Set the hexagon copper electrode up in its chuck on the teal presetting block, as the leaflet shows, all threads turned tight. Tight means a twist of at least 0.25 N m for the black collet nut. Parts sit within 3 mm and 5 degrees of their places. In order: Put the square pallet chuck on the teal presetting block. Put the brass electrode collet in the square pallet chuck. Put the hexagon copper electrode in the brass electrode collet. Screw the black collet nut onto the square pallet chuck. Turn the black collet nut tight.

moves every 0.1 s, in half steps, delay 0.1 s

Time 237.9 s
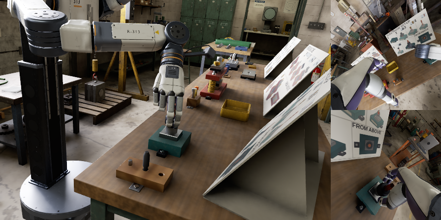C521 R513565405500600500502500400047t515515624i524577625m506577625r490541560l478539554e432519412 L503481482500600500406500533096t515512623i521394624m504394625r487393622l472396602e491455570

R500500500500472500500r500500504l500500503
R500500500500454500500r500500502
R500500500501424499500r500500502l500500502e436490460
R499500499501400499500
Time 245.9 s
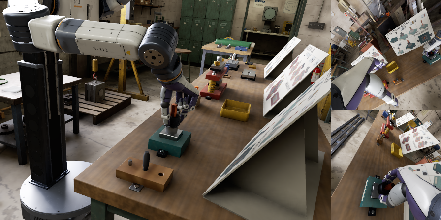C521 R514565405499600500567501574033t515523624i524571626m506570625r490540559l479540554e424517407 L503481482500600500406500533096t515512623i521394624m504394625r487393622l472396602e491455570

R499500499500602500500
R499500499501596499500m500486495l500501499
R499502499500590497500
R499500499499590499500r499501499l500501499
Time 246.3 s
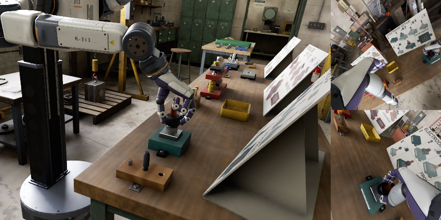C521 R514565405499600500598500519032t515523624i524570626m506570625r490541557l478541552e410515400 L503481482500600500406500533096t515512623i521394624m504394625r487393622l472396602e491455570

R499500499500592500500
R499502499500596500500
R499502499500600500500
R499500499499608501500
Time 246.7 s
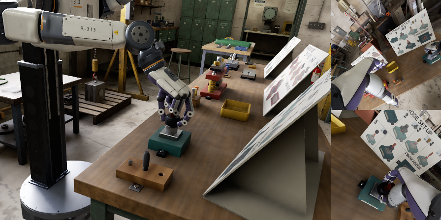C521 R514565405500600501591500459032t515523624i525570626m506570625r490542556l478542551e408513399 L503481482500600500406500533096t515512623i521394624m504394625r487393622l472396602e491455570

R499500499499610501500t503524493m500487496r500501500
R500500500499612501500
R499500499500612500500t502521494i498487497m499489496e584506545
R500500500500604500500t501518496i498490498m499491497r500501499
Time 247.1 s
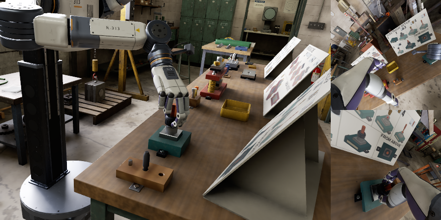C521 R513565405500600500541500409033t516522624i525570625m507569625r490543556l478542551e420516404 L503481482500600500406500533096t515512623i521394624m504394625r487393622l472396602e491455570

R500500500499592501500m499492498
R500500500499570501500
R500500500501550501500t502517496i499492498m500494498
R499500499501526501500t501506499i500497499m500497499
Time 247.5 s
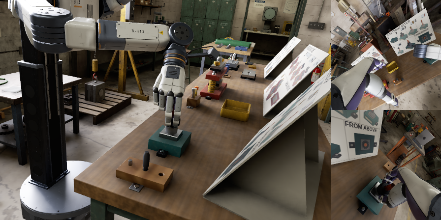C521 R514565405500600500486500401033t515521624i524569626m506569625r490543556l478542551e434517413 L503481482500600500406500533096t515512623i521394624m504394625r487393622l472396602e491455570

Rt501499500i500501500m500501500
R500500500500488500500t500497500i500503500m500503500
R500500500500470500500t500496500i500505500m500505500
R500500500500448500500t500495500i500508500m500508500r500499502l500499501
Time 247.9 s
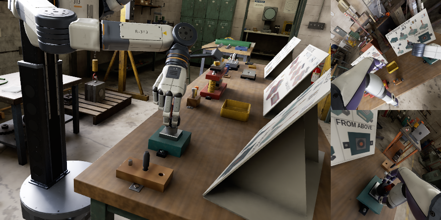C521 R513565405500600500483500401038t515518624i524571626m506571625r490543556l478542551e436517415 L503481482500600500406500533096t515512623i521394624m504394625r487393622l472396602e491455570

R499500499500430500500t500497500i500506500m500506500r500498506l501498505e444486457
R500502500500412500500t500499500i499503500r500498504l500499504
R500500500501398499500t500501500r500498507l500499503
R499500501501390499500l501498503
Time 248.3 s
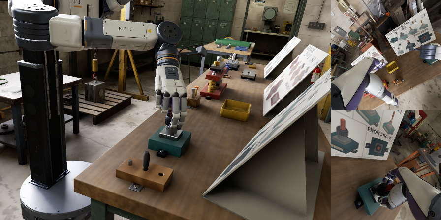C521 R514566405499600500532500405048t515515624i524578626m506577625r490541560l478540555e427516408 L503481482500600500406500533096t515512623i521394624m504394625r487393622l472396602e491455570

R497498500501390499500t500501500r500500505l501498503
R499500501501392499500r500500502e432488470
R500500500501394499500r500500501l500500502
R501498499501398499500r500500501e462482485
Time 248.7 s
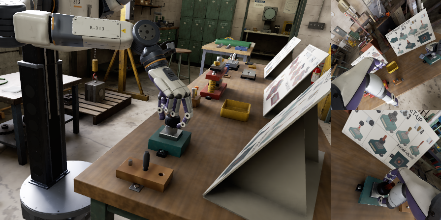C521 R513566405499600500586501450047t515516624i523578625m506577625r490540565l479538558e412515401 L503481482500600500406500533096t515512623i521394624m504394625r487393622l472396602e491455570

R501498499501404499500l500501501
R501498499503410497500l500501501
R501500499503412497500
R501500499501412499500
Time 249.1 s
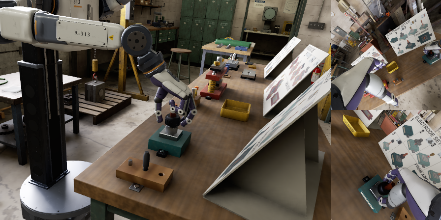C521 R513566405499600500599501510047t515516624i523578625m506577625r490540566l478539559e408513399 L503481482500600500406500533096t515512623i521394624m504394625r487393622l472396602e491455570

R501500499500406500500
R501500501500398500500
R501500501501400499500
R501500501501408499500t500503500i500497500m500497500
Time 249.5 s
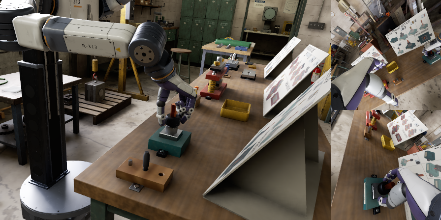C521 R513566405499600500574501567047t515516624i523578625m506577625r490540566l478539560e417516403 L503481482500600500406500533096t515512623i521394624m504394625r487393622l472396602e491455570

R500498500500426500500t500510500i500490500m500495500
R501498501500444500500t500510500i500495500m500495500
R500500500497466500500t500505500i500494500m500495500
Rt499499500i500500499m500495500
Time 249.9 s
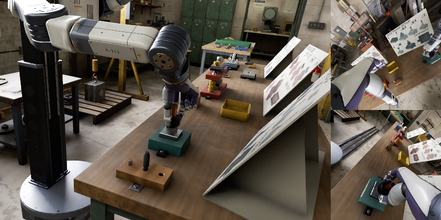C521 R514565405500600501537499593036t516522625i524572626m506573626r490540566l478539560e433516412 L503481482500600500406500533096t515512623i521394624m504394625r487393622l472396602e491455570

Rt499508498i500495499m500497499r500500499
Rt500518495i499491498m500494497r500500497l501500497
Rt501523494i499488498m500491497
Rt500518495i499490498m500492497r500500497
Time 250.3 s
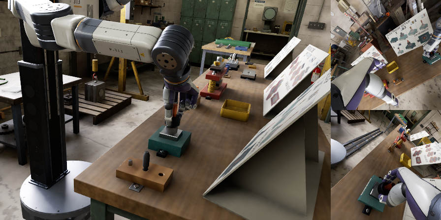C521 R514566405500600500534500594033t516523624i524571625m506572625r490540565l479539558e436515414 L503481482500600500406500533096t515512623i521394624m504394625r487393622l472396602e491455570

Rt500518495i499489497m500491497r500500497l501501497
R500500500500510500500t500519495
R500500500500524500500r500500497e467500474
R499500499500546500500t501520495i498489498r500500497l500500498
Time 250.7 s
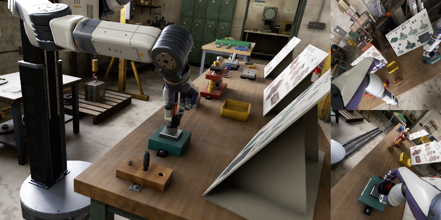C521 R514566405500600500537500593033t515523624i524571625m506572625r490540561l479540555e435515413 L503481482500600500406500533096t515512623i521394624m504394625r487393622l472396602e491455570

R499500499500566500500t502521494m500490497l500500498
R499500499500586500500t503524493i498487497m500489496r500501497l500500498
R500500497500598500500t503525492m500488496l500501498
R500500497501600499500e417482462
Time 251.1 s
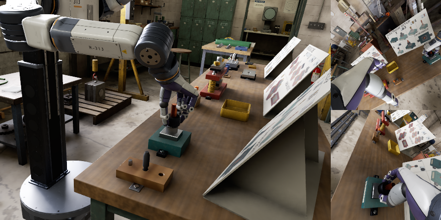C521 R513566405499600499574501567033t515524624i524571625m506572625r490541558l479540553e421516405 L503481482500600500406500533096t515512623i521394624m504394625r487393622l472396602e491455570

R500500497500596497500r500501499
R499500499500592497500i498486497l500501499
R500500497500590500500
R500500497500590500500r499501499e491498497
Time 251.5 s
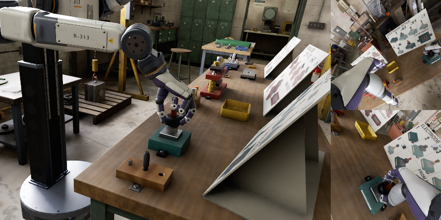C521 R513566406500600500599500511032t515524624i525571625m507572625r490542557l478541551e409513399 L503481482500600500406500533096t515512623i521394624m504394625r487393622l472396602e491455570

R500500497500594500500
R500500497500600500500
R500500497500606500500
R500500497499612501500e564506526
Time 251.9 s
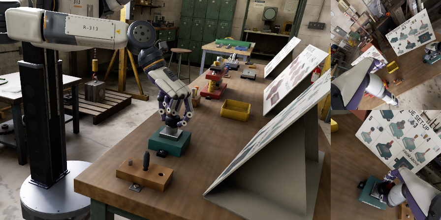C521 R513566406500600501587501450032t516524624i525571626m507572625r490542556l478542551e409513400 L503481482500600500406500533096t515512623i521394624m504394625r487393622l472396602e491455570

R500500497499612501500
R500500497499612501500
R500502497499606501500e586508549
R499502499499596501500
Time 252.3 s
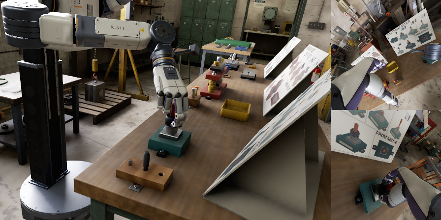C521 R514566406500600501531501405032t516523624i525570626m507571625r490542556l478542551e423515405 L503481482500600500406500533096t515512623i521394624m504394625r487393622l472396602e491455570

R499500499499580501500
R499500499499558501500t503526492r500501500
R497500497499536501500t502514497i499494498m499495498
Rt501500500i500501500m500500501r500499500
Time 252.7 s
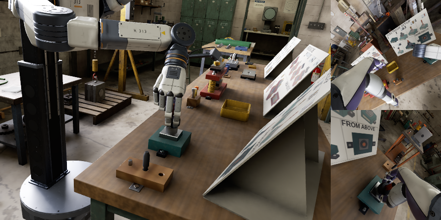C521 R514566406500600500483500402033t515523624i525570625m507571625r490543556l478542551e435516414 L504481482500600500406500533096t515512623i521394624m504394625r487393622l472396602e491455570

R497500497500496500500t500498500i500502500m500502500r500499500
R499500499500478500500t499497500i500504500m501505500
R499502499501456501500t499496500i500508500m500507500r500499502l500499501e468488472
R499502499501436501500t499496500i499506500m500504500r500497503l501497503
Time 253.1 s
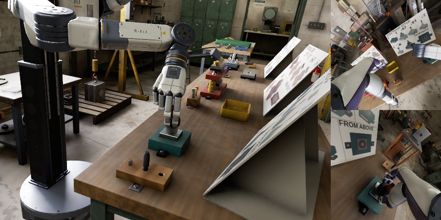C521 R513566405500600499487499401040t516518624i525573625m507574625r490542556l478542551e436516414 L503481482500600500406500533096t515512623i521394624m504394625r487393622l472396602e491455570

R500500500501416499500t499497500r500499506l501498505
R500500503501402499500t499499500
R499500501501394499500r500500504l500500502
R499500501500390500500t500501500r500500502l500500503e417490459
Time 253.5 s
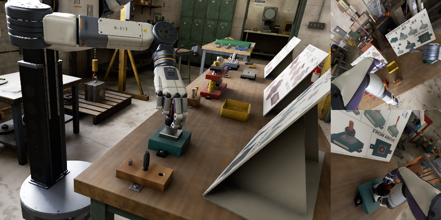C521 R513566405500600500541500409047t515515624i524577625m507577625r490540562l479539556e424515406 L503481482500600500406500533096t515512623i521394624m504394625r487393622l472396602e491455570

R500500500501388499500r500500502
R501498501501390499500r500500502l500500503
R501498501501396499500r500500502e453486482
R501498501501404499500r500500502
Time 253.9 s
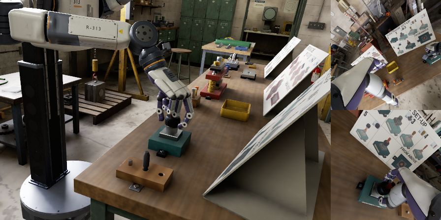C521 R513566405499600500591501459046t515516624i524578625m507577625r490540565l478539558e410513400 L503481482500600500406500533096t515512623i521394624m504394625r487393622l472396602e491455570

R501498499501410499500
R501498499503412497500
R501498499503412497500
R503500500501410499500
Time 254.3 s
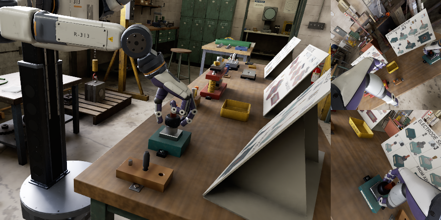C521 R513566405499600500598501518046t515516624i524578625m507577625r490540566l478539559e408512399 L503481482500600500406500533096t515512623i521394624m504394625r487393622l472396602e491455570

R501500501500404500500
R501500501500400500500e580510538
R501498501501402499500
R503498500501414499500t500509500i500492500m500492500
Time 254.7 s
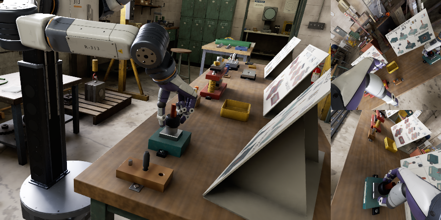C521 R513566405500600500569500573046t515516624i524578625m507577625r490540566l478539559e419516404 L503481482500600500406500533096t515512623i521394624m504394625r487393622l472396602e491455570

R500500500500436500500t500504500i500498500m500498500
R500500500499456501500t500501500i500499500
R499500499499476501500t500504500i500499500m500501500
Ri500499500
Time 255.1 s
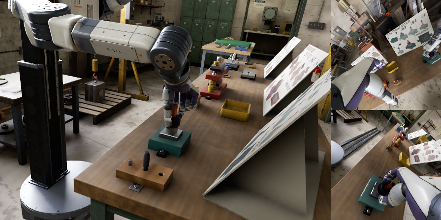C521 R514566405500600501535499594040t515520625i524575625m507575625r490540566l478539559e434515413 L503481482500600500406500533096t515512623i521394624m504394625r487393622l472396602e491455570

R499500499
Rt500504499i500497500m500498500
Rt501513497i499492499m499493498r500501498l501500499
R500500500499510499500t502523493i499488497m499488496r500500497l501500497
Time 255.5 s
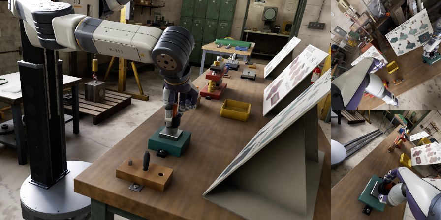C521 R513566405500600500533500594036t515523625i524573626m507574625r490540566l478539559e436514414 L503481482500600500406500533096t515512623i521394624m504394625r487393622l472396602e491455570

R500500500499524499500t502525492i499488497m499487496
R500500500500548500500t503526492i499487497m500487496r500500497e437504456
R500498500500566500500i498487497r500500497l501500498
R500498500500566500500l501501498
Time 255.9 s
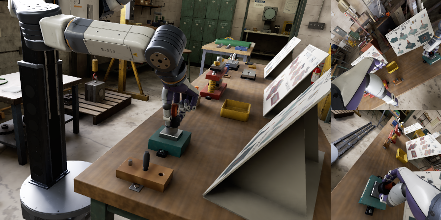C521 R513566405500600500552500586032t515525624i525572625m506572625r490540562l479539556e430515410 L503481482500600500406500533096t515512623i521394624m504394625r487393622l472396602e491455570

R500498500501554499500r500500497l500501498
R500500500501542499500
R500498500501538499500r500501497l500500498
R500498500500534500500
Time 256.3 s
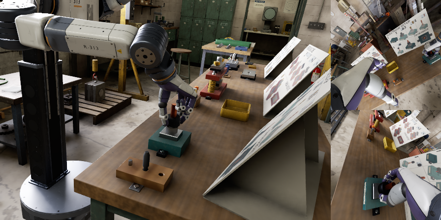C521 R513566405500600500578500563032t515525624i525571625m506572625r490540559l479540554e418516403 L503481482500600500406500533096t515512623i521394624m504394625r487393622l472396602e491455570

R500498500500536500500r500501498l500501498
R500500500500544500500e470482485
R501500499500562500500
R500500497500576500500r499501499l500501499
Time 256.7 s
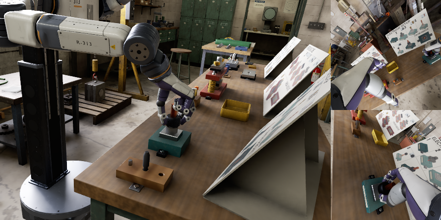C521 R513566405500600500592500539032t515525624i525571625m506572625r490541557l478541552e412514401 L503481482500600500406500533096t515512623i521394624m504394625r487393622l472396602e491455570

R500500497500584500500
R501500499500586500500e487494496
R501500499500588500500r500501499
R500500497500594500500
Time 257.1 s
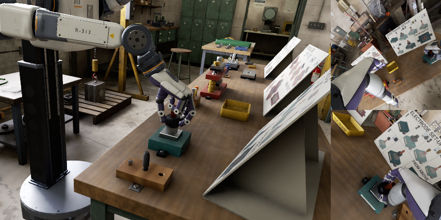C521 R513566406500600500599500486032t516525624i525571625m506572625r490542556l478542551e407511399 L503481482500600500406500533096t515512623i521394624m504394625r487393622l472396602e491455570

R500500497500604500500
R500500497499608501500
R501500499499612501500
R500500497499612501500e584502539
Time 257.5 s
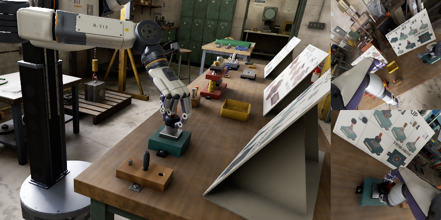C521 R513566406500600501569501427032t516524624i525571625m506572625r490543556l478542551e414512401 L503481482500600500406500533096t515512623i521394624m504394625r487393622l472396602e491455570

R500500497497610500500
R500500497497600500500
R500500497499586501500
R499500496500566500500
